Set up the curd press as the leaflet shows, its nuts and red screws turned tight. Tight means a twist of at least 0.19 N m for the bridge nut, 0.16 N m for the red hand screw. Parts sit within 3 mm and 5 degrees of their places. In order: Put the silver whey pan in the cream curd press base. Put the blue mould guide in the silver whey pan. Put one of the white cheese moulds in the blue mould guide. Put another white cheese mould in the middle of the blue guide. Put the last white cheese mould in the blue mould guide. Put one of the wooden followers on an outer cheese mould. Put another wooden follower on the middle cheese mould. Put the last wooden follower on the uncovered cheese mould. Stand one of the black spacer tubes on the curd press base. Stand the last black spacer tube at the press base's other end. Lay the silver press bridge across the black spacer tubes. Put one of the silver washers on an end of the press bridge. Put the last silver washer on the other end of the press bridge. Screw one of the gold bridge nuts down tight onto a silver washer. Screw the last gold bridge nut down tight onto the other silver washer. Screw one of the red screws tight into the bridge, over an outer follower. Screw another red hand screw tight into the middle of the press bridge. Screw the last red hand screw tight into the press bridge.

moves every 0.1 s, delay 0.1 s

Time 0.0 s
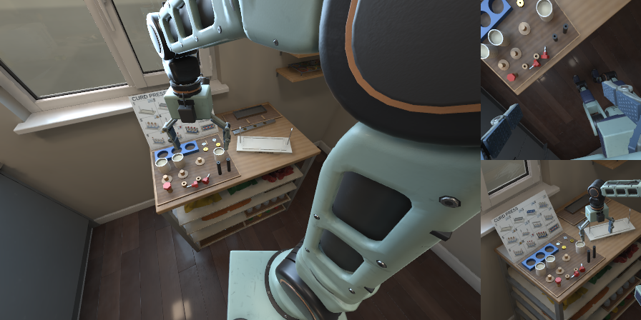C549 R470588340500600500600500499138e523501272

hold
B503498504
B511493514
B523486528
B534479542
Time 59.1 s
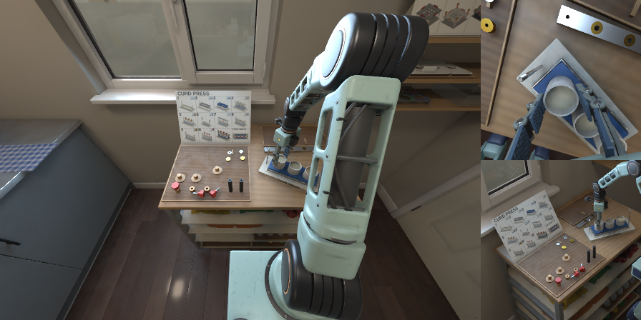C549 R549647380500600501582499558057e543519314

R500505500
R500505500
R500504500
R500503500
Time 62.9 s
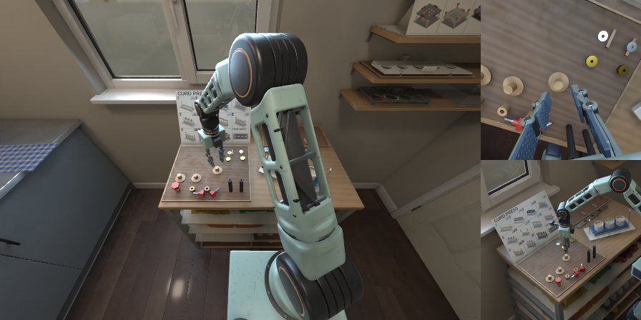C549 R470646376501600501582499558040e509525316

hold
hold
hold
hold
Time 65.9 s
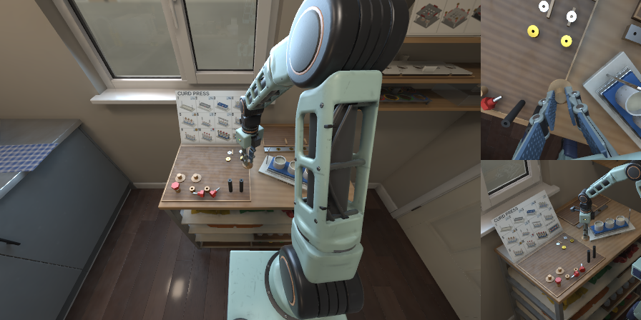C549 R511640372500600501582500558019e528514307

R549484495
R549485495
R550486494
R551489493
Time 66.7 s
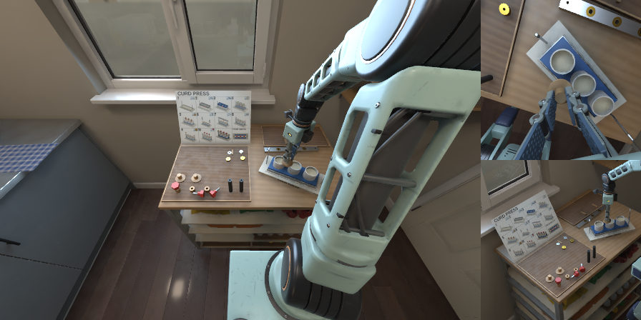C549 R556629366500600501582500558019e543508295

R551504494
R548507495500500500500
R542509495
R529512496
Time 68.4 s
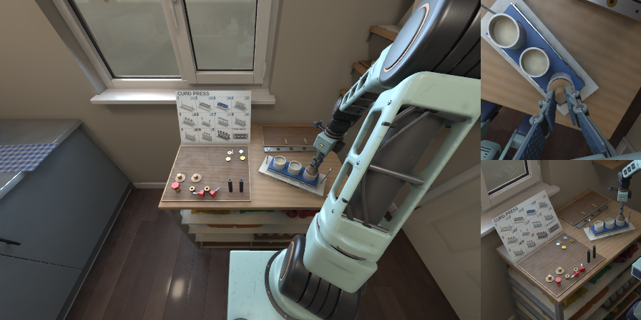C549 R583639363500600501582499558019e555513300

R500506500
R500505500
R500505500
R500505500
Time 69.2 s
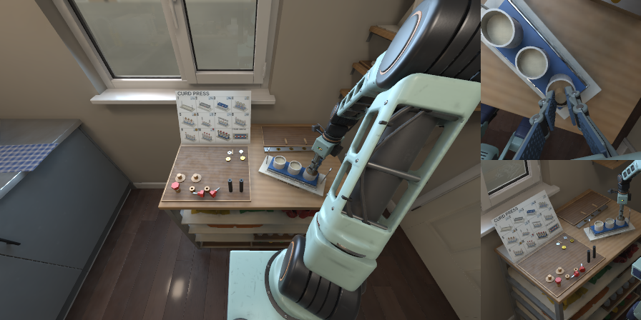C549 R583643363500600501582500558019e556515302

R500500500
hold
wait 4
R500500500500500500513
hold
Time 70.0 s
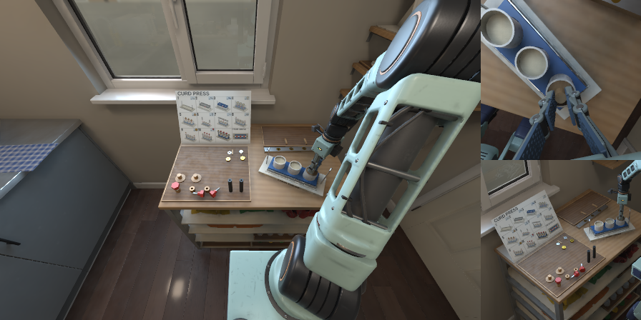C549 R583643363500600501582499558019e556515302

hold
hold
hold
hold
R500487500
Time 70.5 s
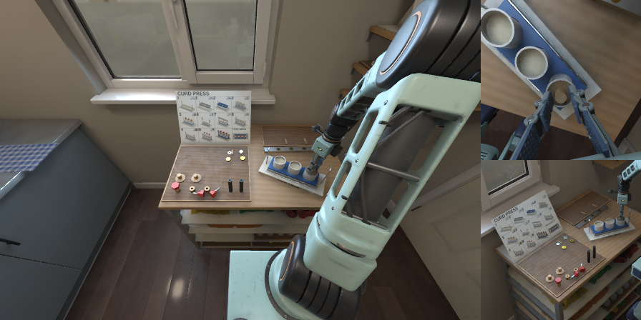C549 R583643363500600501582499558032e556515302

R496476500500500500508
R477479500
R457491500
R448498501
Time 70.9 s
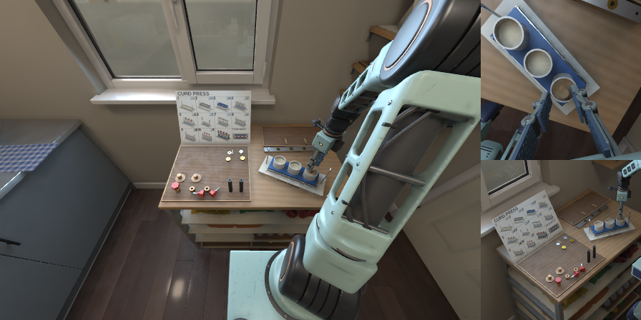C549 R579636363500600502582499558040e552512299

R447500501
R447501500
R448501501
R447502501
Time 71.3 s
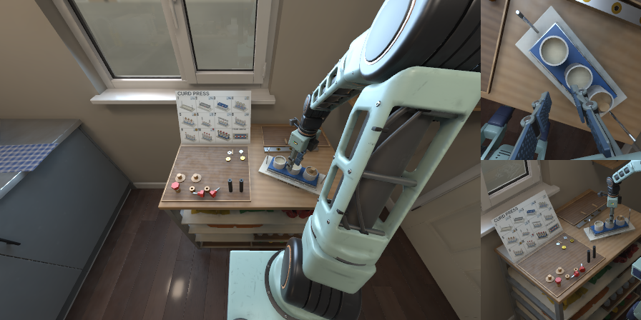C549 R556636363500600501582499558040e544509296

R447502501
R447502500
R446502500
R446502501
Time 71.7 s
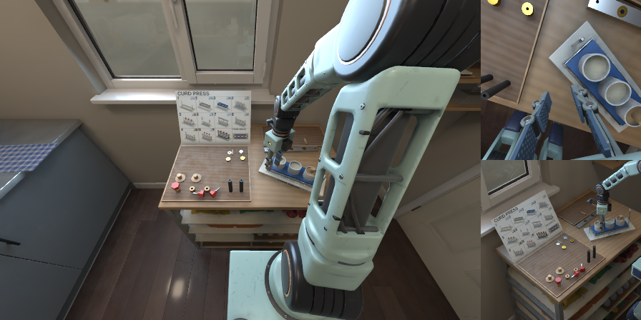C549 R533637363500600501582499558040e536508297

R448502501
R447503501
R447503501500500500500
R447503501
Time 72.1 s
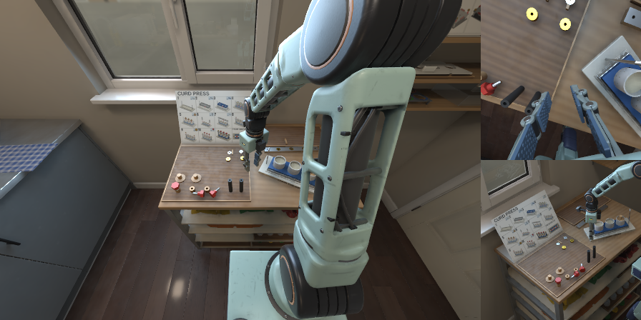C549 R509638364500600501582499558040e528510300

R446504501
R447505501
R448506500
R447507500
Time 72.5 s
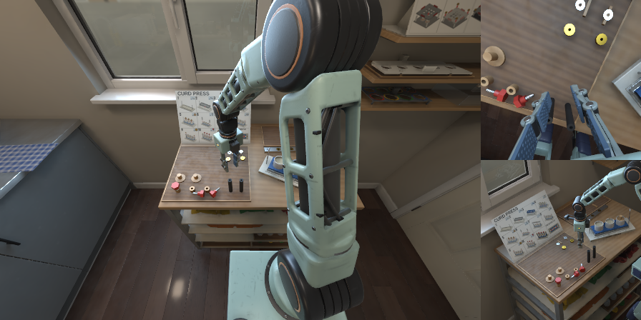C549 R486639364501600501582499558040e519514304

R448507501
R447508501
R448509501
R451510501
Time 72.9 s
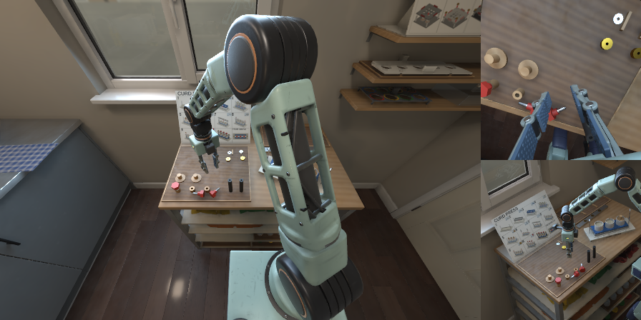C549 R463643364501600500582499558040e507520309

R456510501
R471512500
R486513500
R496509501
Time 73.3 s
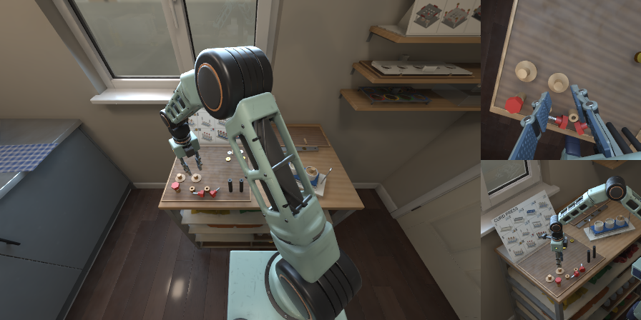C549 R445647364501600500582499558040e497528313

hold
hold
hold
R501510500
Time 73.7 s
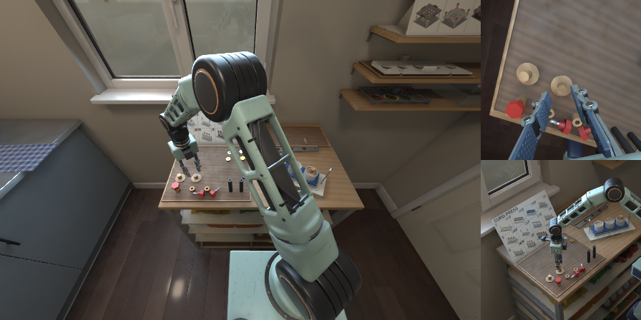C549 R444650365500600501582499558040e495530314

R502520501
R502523501
R500518500
R500510499
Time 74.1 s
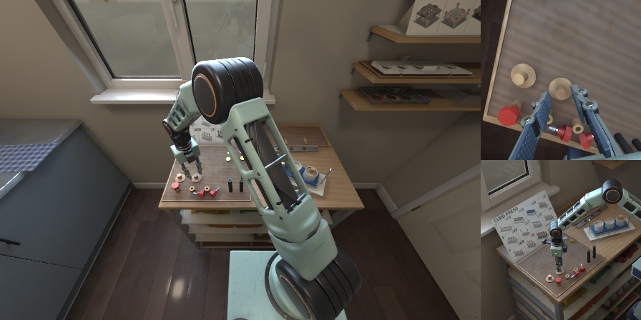C549 R444656365500600501582500558040e494533316

hold
hold
R500500500500500500471
hold
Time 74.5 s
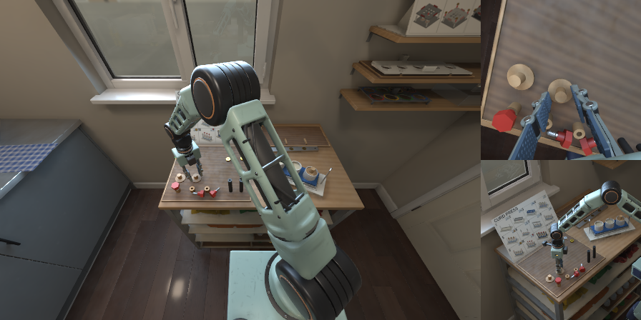C549 R444659365500600501582499558040e493534316

hold
hold
hold
hold
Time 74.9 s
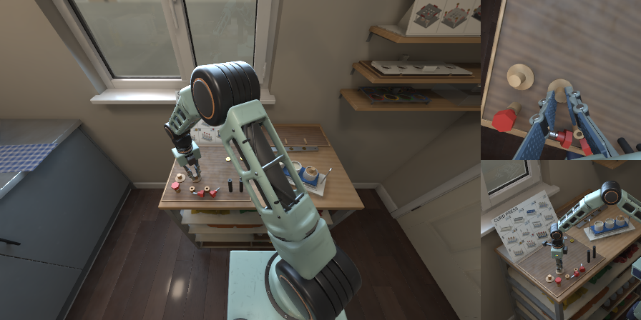C549 R444659365500600501582499558019e493534316

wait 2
R507490501
R517479502
R532473502
R544474502
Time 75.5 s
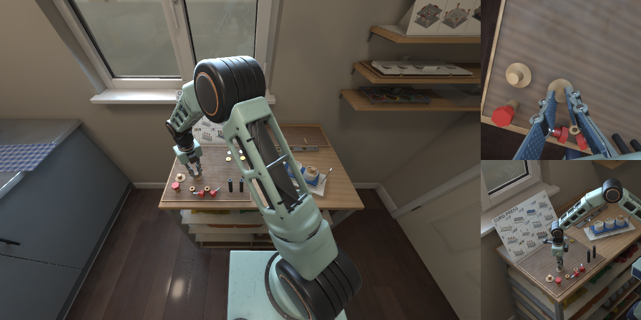C549 R448655365500600501582499558019e497530315

R550475503
R551476503
R551478503
R552480503499500499500
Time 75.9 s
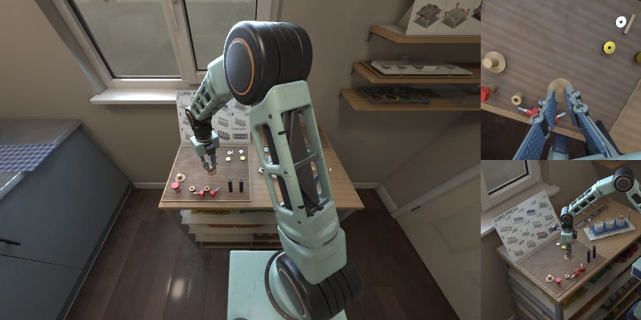C549 R468644366499600501582500558019e510520310

R553482503
R553483503
R554484503
R554487503
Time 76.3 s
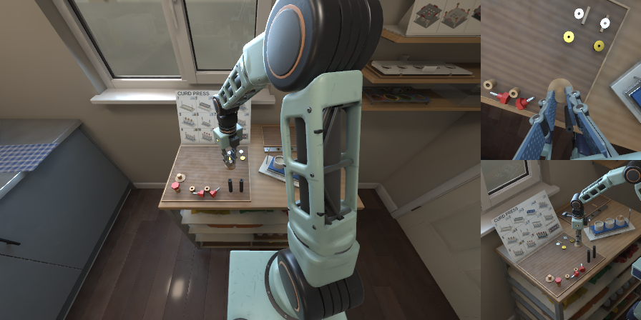C549 R491635367500600501582500558019e522513303

R555489504
R554490504
R554492503
R556495503
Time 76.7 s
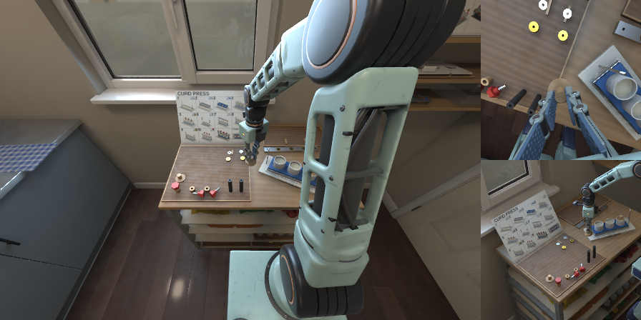C549 R515630369500600501582500558019e531509299

R557498503
R555500504
R555503504
R556506503
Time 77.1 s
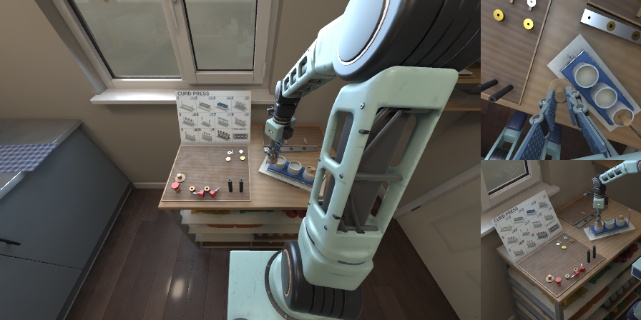C549 R539629370500600501582500558019e538509298

R552508503
R547509503
R531512502
R515513501
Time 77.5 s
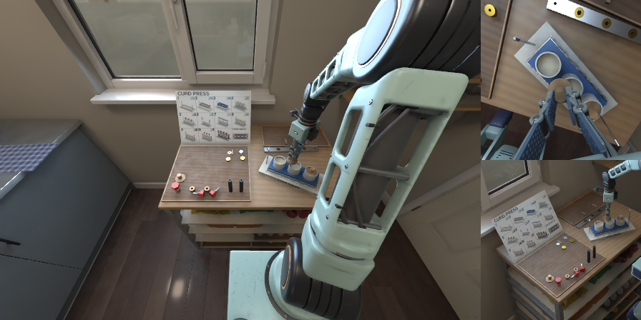C549 R562632371500600500582500558019e547512301

R505509500
hold
hold
hold
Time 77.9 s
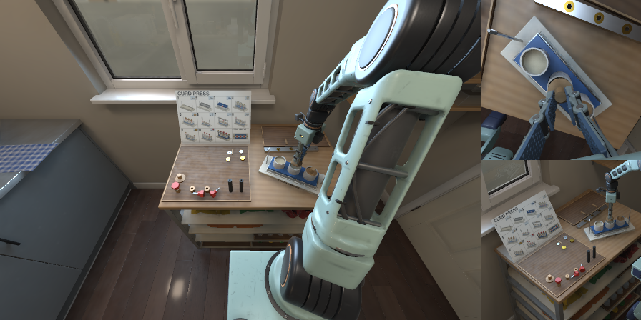C549 R566636372500600501582499558019e549513303

R499501500
R499503499
R500505499501500500500
R500505499
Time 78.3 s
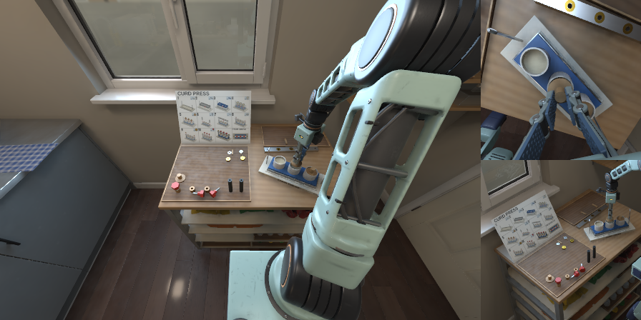C549 R566637371501600501582499558019e548513303

R500505499
R500505499
R500505499
R500505500
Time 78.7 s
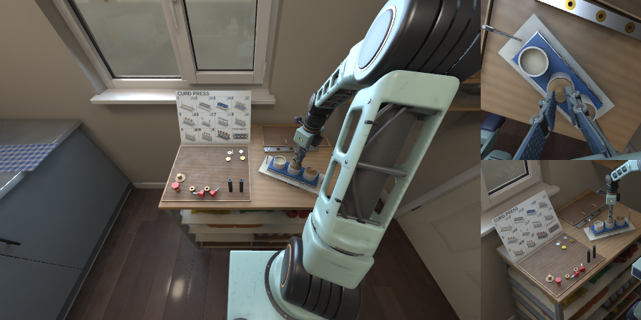C549 R566639371501600502582499558019e549514304

R500505500
R500506500
R500506500
R500505500
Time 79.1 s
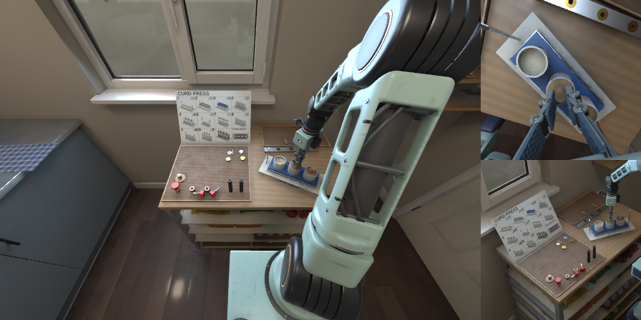C549 R566641371501600502582499558019e549514305

R500505500
R500505500
R500504500501500500500
R500500500500500500500
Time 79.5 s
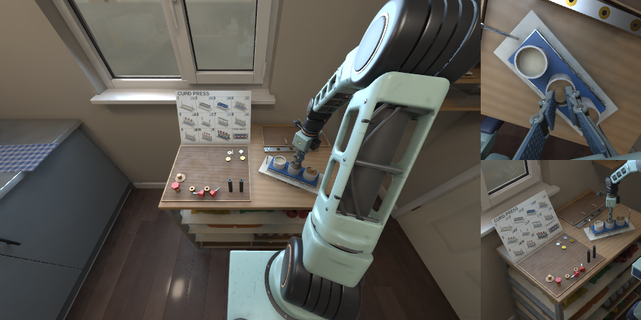C549 R566643371501600502582499558019e550515306

R500500500500500500500
hold
hold
hold
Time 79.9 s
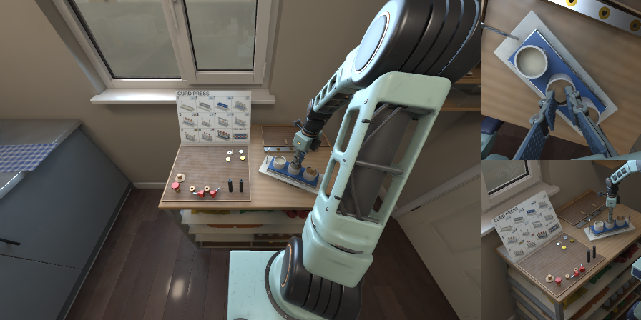C549 R566643371501600502582498558019e549515306

hold
R500500500500500500513
hold
hold
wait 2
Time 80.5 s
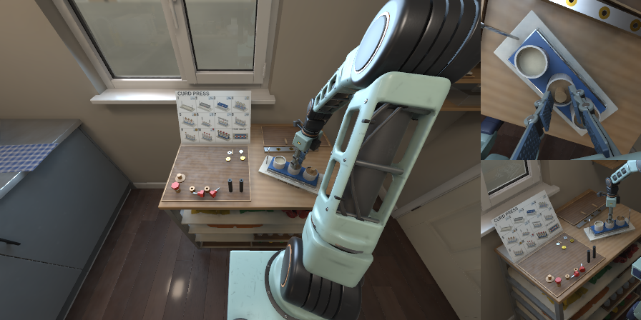C549 R566643371501600502582498558032e549515306

hold
R499487500
R495476500500500500508
R476480499
R456491498
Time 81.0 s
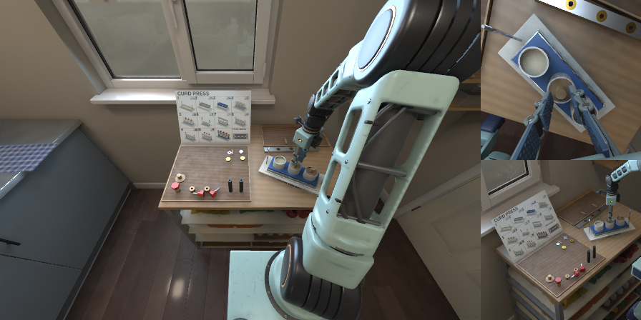C549 R565638371501600502582498558034e548513303

R446498498
R445500497
R445501498
R446502498
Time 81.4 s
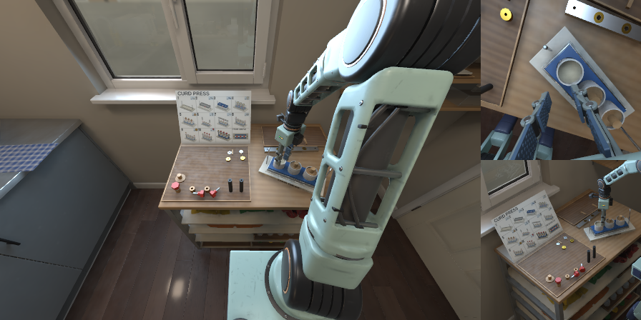C549 R544636370501600502582498558040e540510301

R445503498
R446502497
R446502498
R446502498
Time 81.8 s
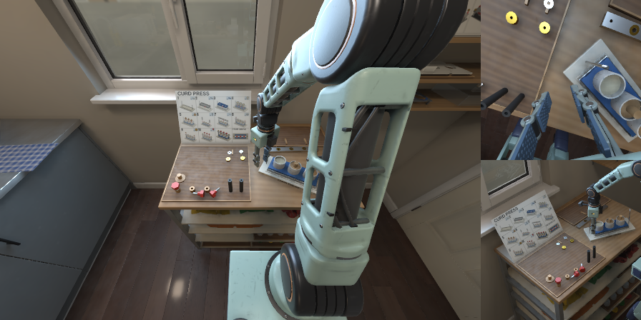C549 R520637369501600502582498558040e532511301

R445502498
R446502497
R446503498
R446503498
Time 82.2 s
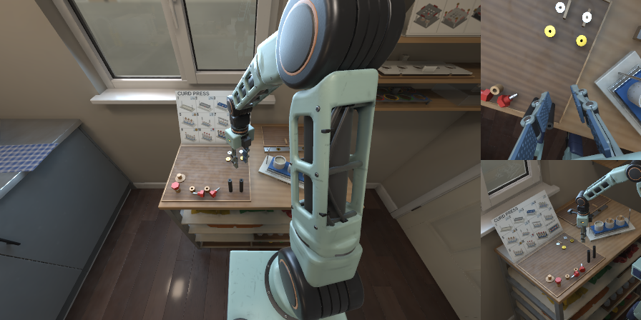C549 R497637368501600502582498558040e523513304

R445504498
R445504497
R446505497
R446506498
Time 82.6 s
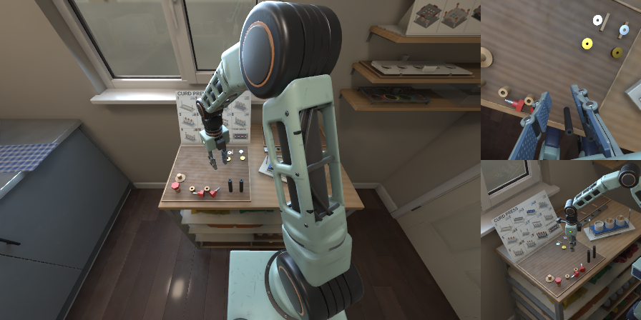C549 R473639367501600501582498558040e512517307

R446507498
R446507498
R447508498
R447509498
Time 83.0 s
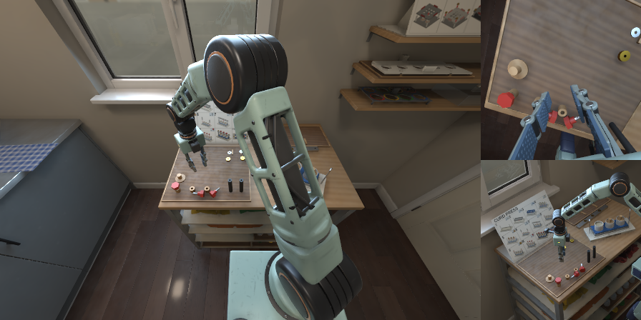C549 R449642366501600501582499558040e500525311

R450510498
R455511498500500501500
R471512499
R486513500
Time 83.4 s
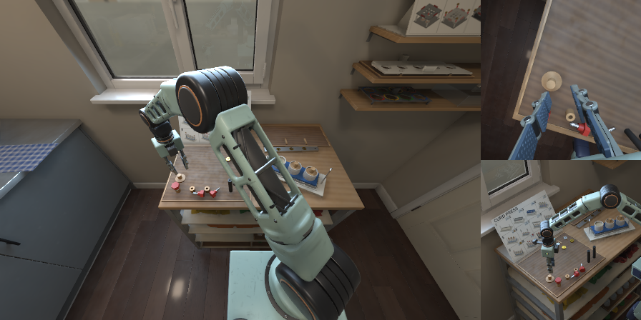C549 R428646365501600501582499558040e487536314

R496509500
R499503500
hold
hold
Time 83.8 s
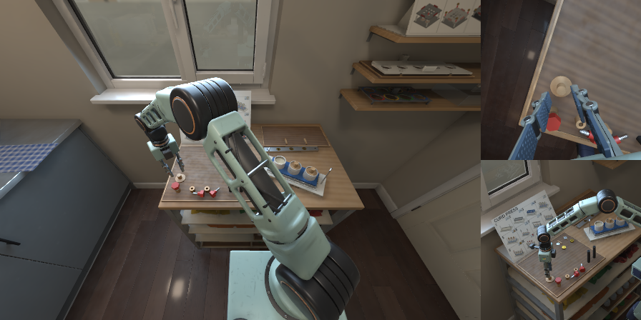C549 R424650365500600501582499558040e484540315

R500509500
R501519500
R501523499
R501518500
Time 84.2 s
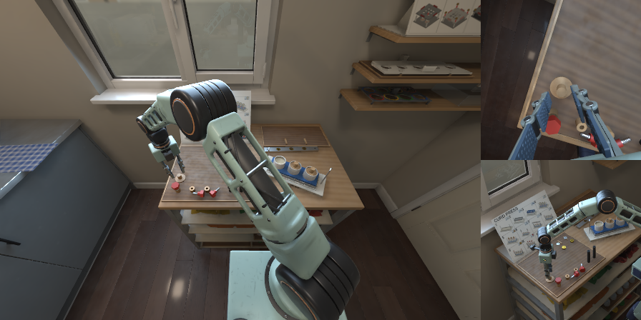C549 R424654365500600501582499558040e483541315

R500511500
hold
hold
R500499500500500500471
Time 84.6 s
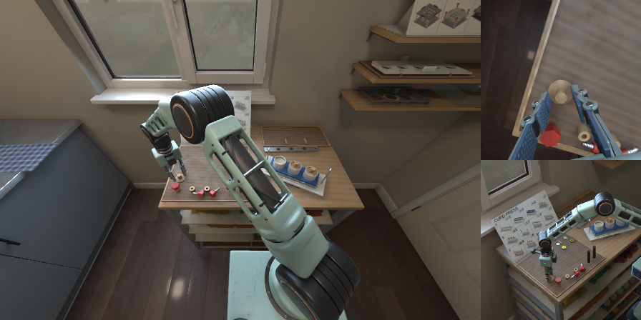C549 R424659365500600501582499558040e482544316

hold
hold
hold
hold
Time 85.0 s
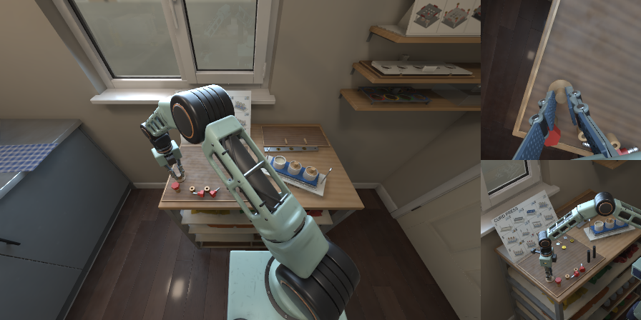C549 R424659365500600501582499558019e482544316

hold
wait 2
R505489500
R513477501
R525468503
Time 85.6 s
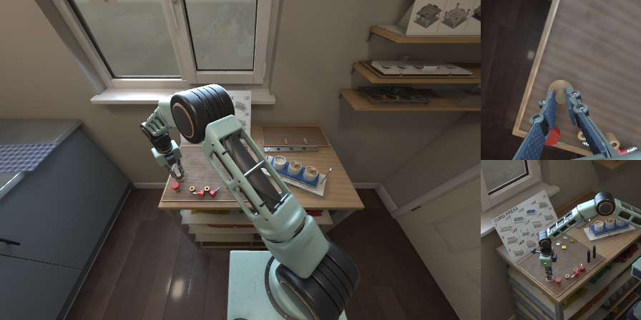C549 R425657365500600501582499558019e483542316

R535465505
R540464505
R542465505
R543468505
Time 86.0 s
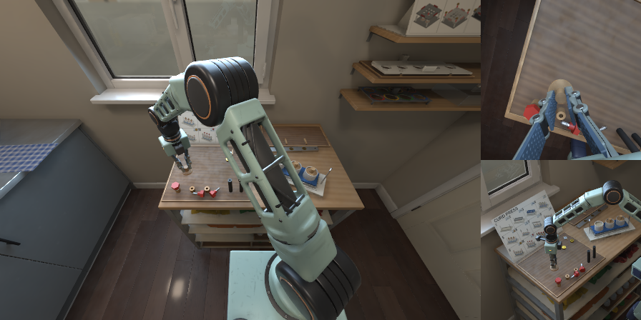C549 R438643367500600502582499558019e494530313

R545472506
R547476507
R548478507
R551481506
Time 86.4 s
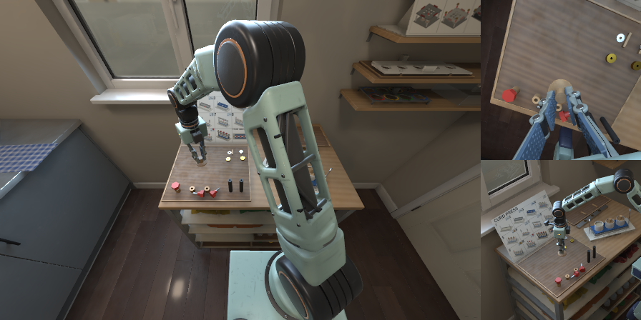C549 R458630369500600502582499558019e507519308

R552485506
R552489507
R552491507
R552493507
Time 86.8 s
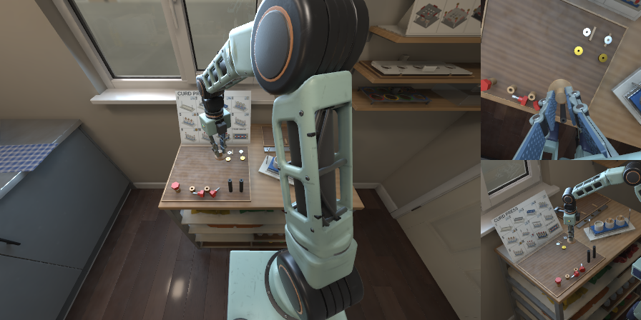C549 R480623372500600501582499558019e518513303

R553493507
R553494507
R552494507
R554495506
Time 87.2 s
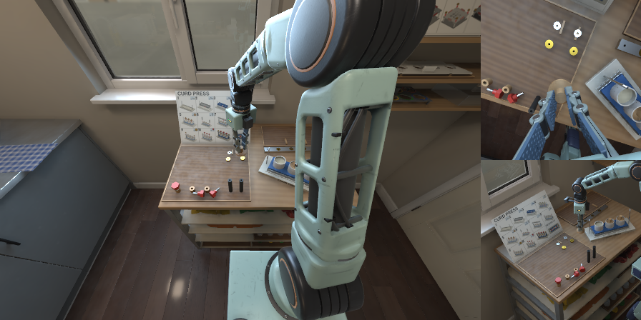C549 R503620375500600501582499558019e526510300

R553495506
R553496507
R552500507
R552509507
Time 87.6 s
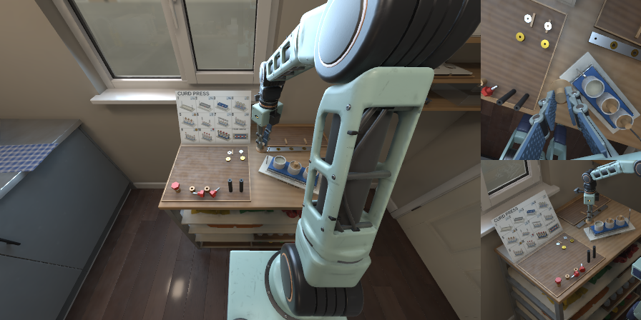C549 R526618378500600501582499558019e534509299

R547517506
R535528505500500500500
R522535503
R509532501
